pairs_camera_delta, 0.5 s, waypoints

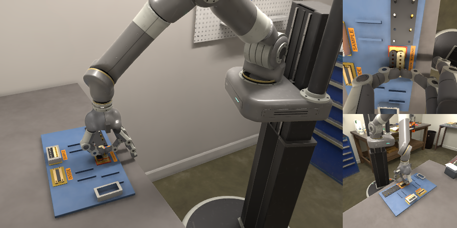R -227 131 1049, -8 87 49, 91 -15 40, 0, tips 0 -11 158, 30 94 177, 0 9 160, -30 95 176. Base. Camera 1566, 4 -86 -51

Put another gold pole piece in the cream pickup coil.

position x=+0 y=-5 z=-2 rotation rx=+0.1 ry=+0.1 rz=-0.2 grip=+4 thumb thumb_x=+0 thumb_y=-4 thumb_z=+0 index index_x=+0 index_y=+0 index_z=+0 middle middle_x=+0 middle_y=+4 middle_z=+0 ring ring_x=+0 ring_y=+0 ring_z=+0 | base forward=+0 left=+0 turn_left=+0.0
